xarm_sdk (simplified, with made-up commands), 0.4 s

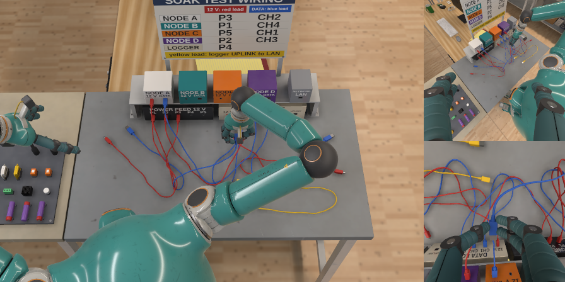R 277 -458 1021, 7 4 -100, 41 91 7, 8, tips 0 -15 144, 12 11 146, -12 10 146. L 295 29 1414, 19 -60 -77, -95 -30 0, 126, tips 0 75 145, 12 -74 147, -12 -74 147. Base. Camera -440 -32 2433, 45 -22 -86, -46 -89 -2
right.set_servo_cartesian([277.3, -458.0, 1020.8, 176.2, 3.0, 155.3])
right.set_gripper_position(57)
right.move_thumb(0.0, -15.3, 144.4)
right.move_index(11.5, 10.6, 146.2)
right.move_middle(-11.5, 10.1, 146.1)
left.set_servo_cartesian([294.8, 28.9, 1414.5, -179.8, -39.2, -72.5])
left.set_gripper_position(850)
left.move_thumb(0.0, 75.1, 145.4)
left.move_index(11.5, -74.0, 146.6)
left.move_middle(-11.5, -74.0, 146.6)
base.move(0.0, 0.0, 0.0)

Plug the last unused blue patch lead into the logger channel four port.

right.set_servo_cartesian([242.4, -562.2, 982.7, 176.8, 2.8, 154.1])
right.set_gripper_position(0)
right.move_thumb(0.0, 8.7, 132.5)
right.move_index(11.5, -9.3, 136.2)
right.move_middle(-11.5, -8.7, 136.3)
left.set_servo_cartesian([295.2, 28.6, 1414.0, -179.8, -39.1, -72.5])
base.move(0.0, -0.1, 0.0)
